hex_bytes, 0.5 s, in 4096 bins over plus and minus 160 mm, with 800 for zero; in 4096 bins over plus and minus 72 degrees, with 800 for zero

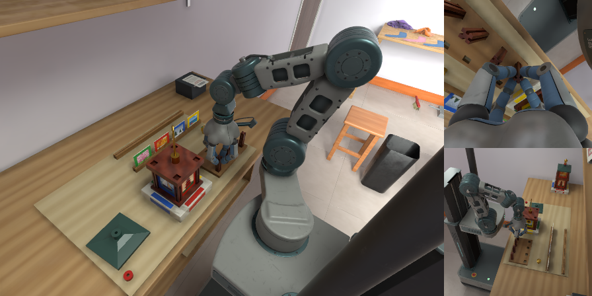R 35 567 558, 0 100 0, -56 0 -83, 18, tips 0 -18 158, 18 0 158, 0 19 158, -17 0 158. Base. Camera 655, 5 68 73, 100 -8 0

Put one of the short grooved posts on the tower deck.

800800800800800800FFF80088D7B671780078880072E78A8DF800782800800800
